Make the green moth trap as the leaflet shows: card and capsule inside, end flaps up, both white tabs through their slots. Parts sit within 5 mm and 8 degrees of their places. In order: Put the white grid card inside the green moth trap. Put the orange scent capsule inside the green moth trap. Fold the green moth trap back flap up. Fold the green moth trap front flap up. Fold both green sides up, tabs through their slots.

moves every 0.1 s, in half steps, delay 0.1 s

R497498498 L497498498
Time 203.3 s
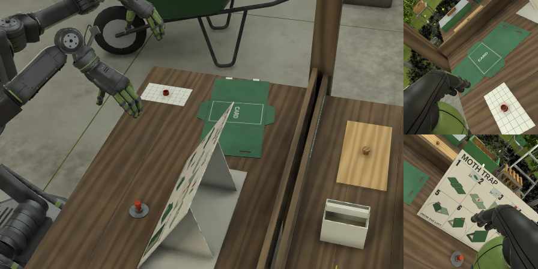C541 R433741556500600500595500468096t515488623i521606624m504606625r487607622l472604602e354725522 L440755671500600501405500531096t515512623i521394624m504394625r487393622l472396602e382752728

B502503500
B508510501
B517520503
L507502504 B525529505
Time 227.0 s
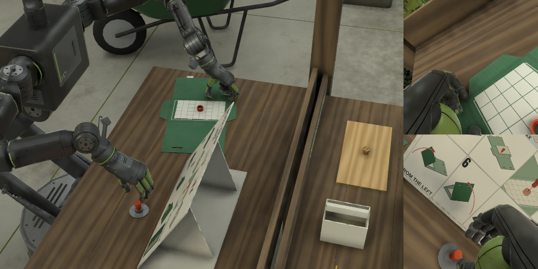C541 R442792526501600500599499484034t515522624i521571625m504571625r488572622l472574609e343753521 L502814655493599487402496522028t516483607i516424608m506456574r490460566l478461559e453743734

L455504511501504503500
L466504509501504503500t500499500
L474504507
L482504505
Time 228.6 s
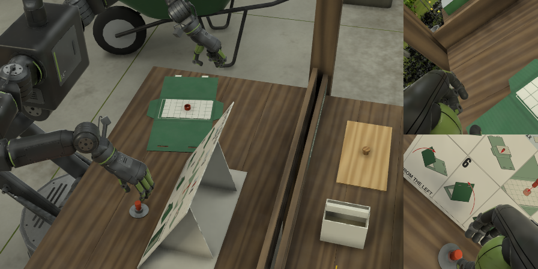C541 R442792526501600500599499484034t515522624i521571625m504571625r488572622l472574609e343752521 L495787676498600496402499521027t517482607i516424608m506456574r490460566l478461559e440731753

L497432570508496495500
L498456544507498497500
L499486516
hold
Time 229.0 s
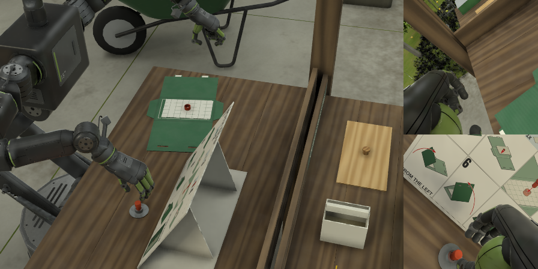C541 R442792526501600500599499484034t515522624i521571625m504571625r488572622l472574609e343753521 L494778686500600500402500519027t517482607i516424608m506456574r490460566l478461559e435730758

hold
hold
hold
R498522499499498502500t500504500i500498500r500498500l500498500
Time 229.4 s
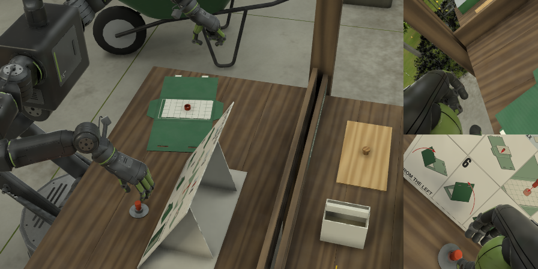C541 R442792526501600500599499484034t515522624i521571625m504571625r488572622l472574609e343753521 L495778686500600501402500519027t517482607i516424608m506456574r490460566l478461559e435730758

R499546494t501508498i500496499m500498499r500496500l500497500
R498548496t500503500i500499500m500499500l500497500
R497536498t500506499i500497500m500498500r500496500l500496500
R497524501t499500501i500497501m500496501r500497500
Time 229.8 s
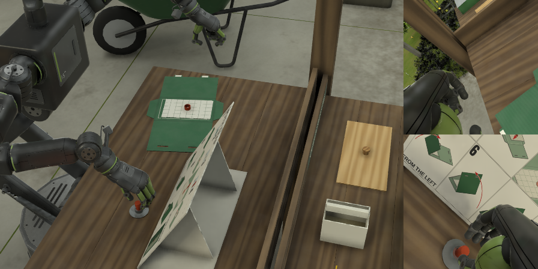C541 R442802525500600500599500485026t515528624i521568625m504570625r488568622l472570609e343754521 L495778685500600501402500519027t517482607i516424608m506456574r490460566l478461559e435730758

R499514502i500497500
Rt500502500m500499500l500499500
Rt501500500m500498500
Rt500499500m500499500
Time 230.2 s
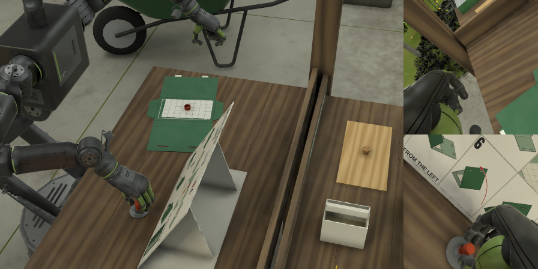C541 R442804525500600500599500485021t515529624i521565625m504566625r488566622l472568609e343754521 L495778686500600500402500519027t517482607i516424608m506456574r490460566l478461559e435730758

Rt500503500i500495500m500495500r500495500l500495500
Rm500495500
Rt500504500i500495500m500495500r500495500l500495500
Rt500504500i500496500m500496500r500497500l500496500
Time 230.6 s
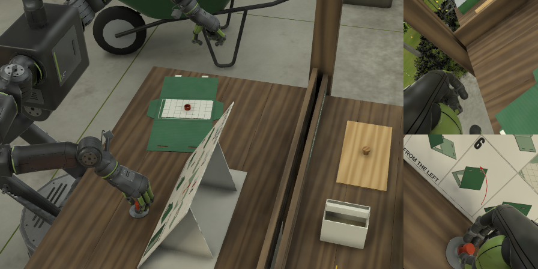C541 R442804525500600500599500485014t515532624i521561625m504561626r488561622l472563609e343754521 L495778686500600500402500519027t517482607i516424608m506456574r490460566l478461559e435730758

Rt500501500i500499500m500499500
Rt500506498i500497499m500498499r500495500l500495500
Rt501511496i500495498m500497498
Rt501513496i500494498m500496498
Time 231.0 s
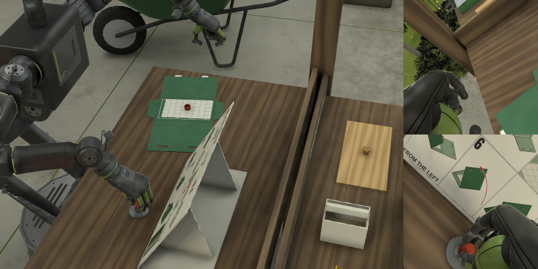C541 R442804525500600500599500485011t515534624i521559625m504561625r488557622l472558609e343754521 L495778686500600500402500519027t517482607i516424608m506456574r490460566l478461559e435730758

R497492501t500508498i500495499r500498500l501498500
R497480501t500507498
R499468502
R499462502
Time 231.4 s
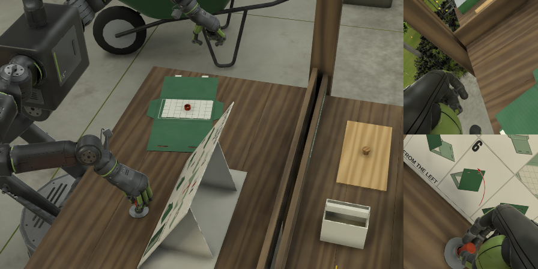C541 R442800525500600500599500485010t515535624i522558625m504561625r488555622l473556609e342754521 L495778686500600501402500519027t517482607i516424608m506456574r490460566l478461559e435730758

R499468502
R499482502
hold
hold
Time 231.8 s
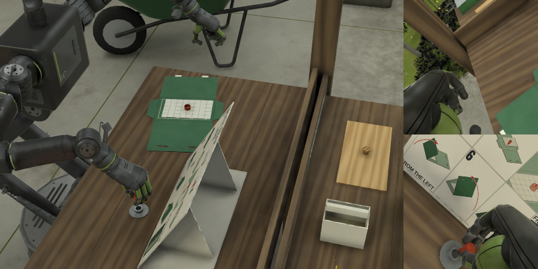C541 R442797525500600500599500485010t515535624i522558625m504561625r488555622l473556609e343753521 L495778686500600500402500519027t517482607i516424608m506456574r490460566l478461559e435730758

hold
hold
hold
R498496503
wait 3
R509498542
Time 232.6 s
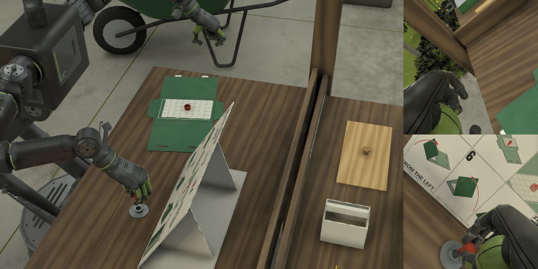C541 R442796526500600500599500485010t515535624i522558625m504561625r488555622l473556609e343753521 L495778685500600501402500519027t517482607i516424608m506456574r490460566l478461559e435730758

R520500582
R527500601500498500500e547502497
R527500601t501508498i499495498
R527498598500498500500t501507498
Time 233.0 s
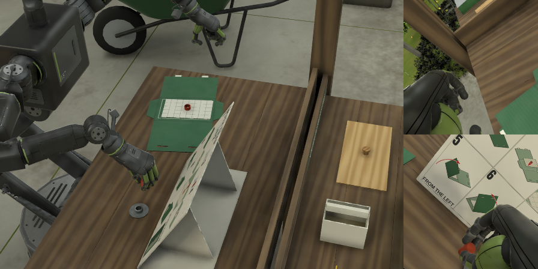C541 R447797545500600500599500486010t515535624i521558625m504561625r488555622l473556609e352754521 L495778686500600501402500519027t517482607i516424608m506456574r490460566l478461559e435730758

R525500597
R523500596i499496498
R525500597500498500500
R524500599
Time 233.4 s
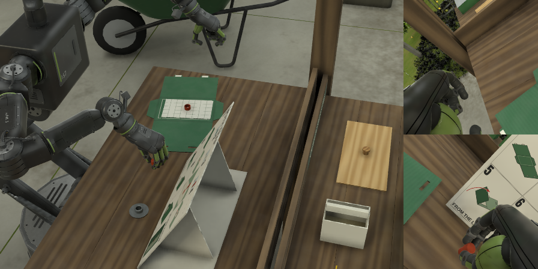C541 R454797569499600500599500487010t515534624i520558625m504560625r488555622l473556609e368756523 L495778686500600501402500519027t517482607i516424608m506456574r490460566l478461559e435730758

R525500597
R525500597500498500500e587502535
R525500597e585498539
R524500595
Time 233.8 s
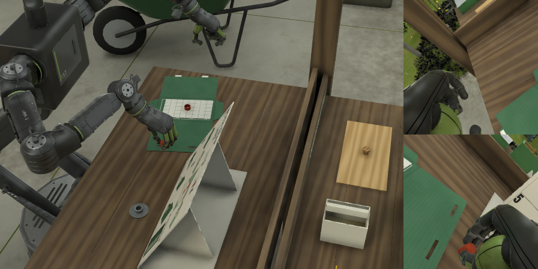C541 R459798588499600500599501488010t515534624i520559625m504560625r488555622l473556609e387757531 L495778686500600501402500519027t517482607i516424608m506456574r490460566l478461559e435730758

R524502595500498500500
R525498597
R523500596
R524500595501498498500
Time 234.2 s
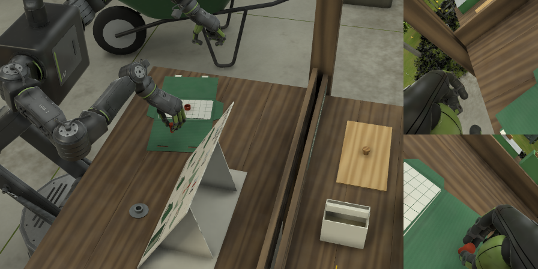C541 R465798609499600500599501489010t515534624i520559625m504560625r488555622l473556609e405758544 L495778686500600500402500519027t517482607i516424608m506456574r490460566l478461559e435730758

R524500595
R524500595
R524500595
R524500595498498499500
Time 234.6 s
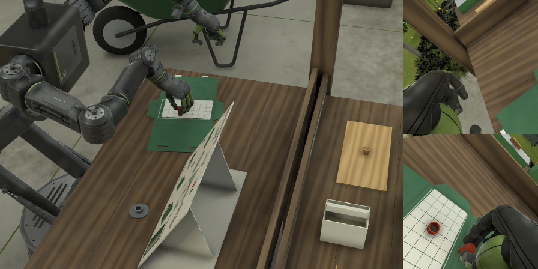C541 R471799630499600500599501490010t515534624i520559625m504560625r488555622l473556609e418758561 L495778686500600500402500519027t517482607i516424608m506456574r490460566l478461559e435730758

R521500588
R513498554
Rt499507498i500496499
hold
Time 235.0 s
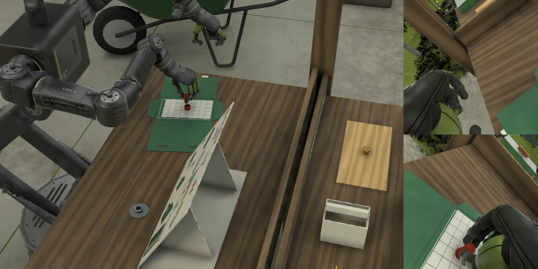C541 R474799643499600499600501491010t515534624i520559625m504560625r488555622l473556609e424757573 L495778686500600500402500519027t517482607i516424608m506456574r490460566l478461559e435730758

hold
R497498501
hold
R498498496
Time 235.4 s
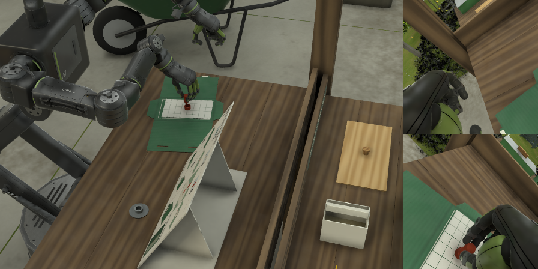C541 R474799643500600499600500491010t515534624i521558625m504560625r488555622l473556609e424757573 L495778686500600500402500519027t517482607i516424608m506456574r490460566l478461559e435730758

R499500487
R500502486
R498504492
R497506498
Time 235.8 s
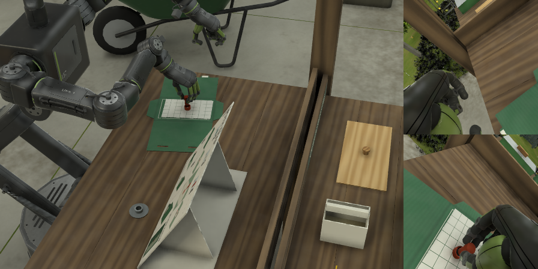C541 R475800641500600500600500491010t515534624i521558625m504560625r488555622l473556609e423757571 L495778686500600500402500519027t517482607i516424608m506456574r490460566l478461559e435730758

R497508501
R497510501
R497510498
R494508498
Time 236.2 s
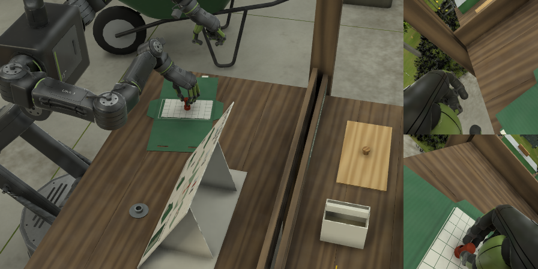C541 R474802641500600499600500491010t515534624i521558625m504560625r488555622l473556609e423759571 L495778686500600500402500519027t517482607i516424608m506456574r490460566l478461559e435730758

R491502499
R488500500
R488500500
Rt500504499i500498499m500498499
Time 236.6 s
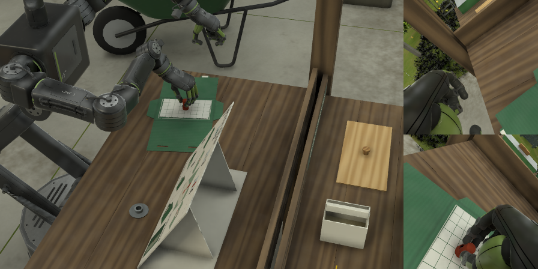C541 R473803641500600500600500491010t515534624i521558625m504560625r488555622l473556609e423759571 L495778686500600500402500519027t517482607i516424608m506456574r490460566l478461559e435730758

Rt501500500i500499500m500499500
R497498498t500498500i500502500m500502500r500502500l500502500
Rt500496500i500504500m500504500r500505500l500505500
Rr500504500l500504500
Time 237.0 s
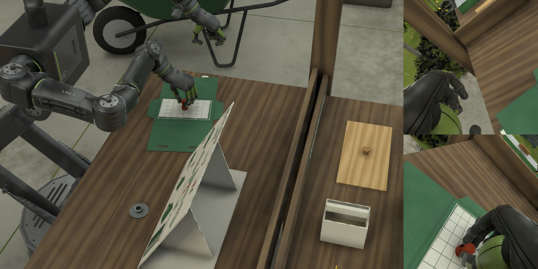C541 R472803641500600499600500491014t515532624i521560625m504563625r488557622l473558609e423759571 L495778686500600500402500519027t517482607i516424608m506456574r490460566l478461559e435730758

Ri500503500r500505500l500505500
Ri500502500r500507500l500507500
Rt500499500
R498486499t500492501i500508501m500507500r500510500l500509500
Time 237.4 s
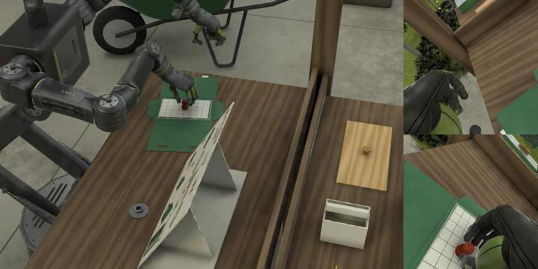C541 R472803641500600499600500491020t515530624i521564625m504565625r488565622l473567609e423759571 L495778686500600500402500519027t517482607i516424608m506456574r490460566l478461559e435730758

R498468499r500508500l500508500e502490501
R498450499i500506500e502484501
R497440501
R497448501
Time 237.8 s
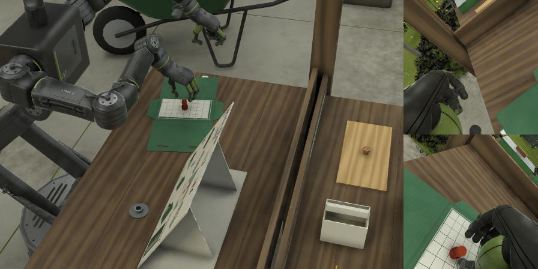C541 R472794641500600500600500491034t514522625i521571625m504572625r488572622l473573609e423755571 L495778686500600500402500519027t517482607i516424608m506456574r490460566l478461559e435729758

R498474499
hold
hold
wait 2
R498498496
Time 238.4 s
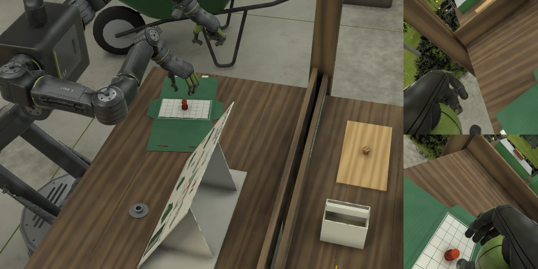C541 R473791641500600500600500491034t514522625i521571625m504572625r488572622l473574609e423754571 L495778686500600500402500519027t517482607i516424608m506456574r490460566l478461559e435730758

hold
R497498498
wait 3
Rt501496500i500505501m501496498r500499499
Rt500486501i498517502m501483487r500487493l501495499
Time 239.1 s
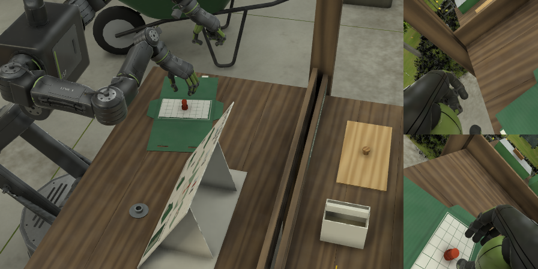C541 R472791641500600500600500491036t515520625i521574626m504569624r488571621l473573609e423754571 L495778686500600500402500519027t517482607i516424608m506456574r490460566l478461559e435730758

Rt500475500i496524501m502474469r502471475l504478490
Rt500472498i495528497m502477460r503470455l507465469
Rt500478497m502490468r503484458l505473459
Rm501498480r501497471l502489465
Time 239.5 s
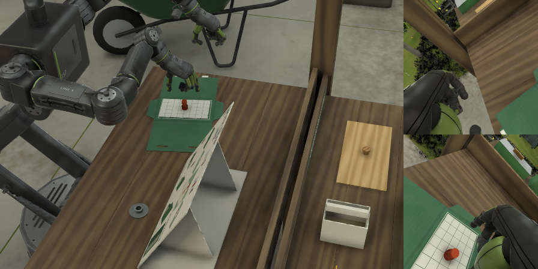C541 R472791641500600500600500491069t515490624i516604624m506544581r490540574l479538573e423754571 L495778686500600500402500519027t517482607i516424608m506456574r490460566l478461559e435730758

Ri499503499m500500491l500499480
Rm500500495r500500495l500501492
Rl500500496
Rt501500500
